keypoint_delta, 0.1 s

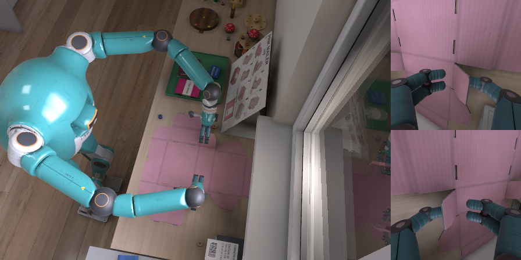R 51 1372 528, 7 90 43, 15 -43 89, 35, tips 0 -27 130, 12 25 130, -12 25 130. L 86 1375 776, -9 91 -41, 15 42 90, 34, tips 0 26 130, 12 -25 131, -12 -25 131. Base. Camera 2234, 3 86 51, 100 -3 0

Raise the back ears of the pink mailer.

R501500500499498505498501497t500500499i500499500m500499500 L500500500500499495501503503t500499501i500500500m500500500 B500500500
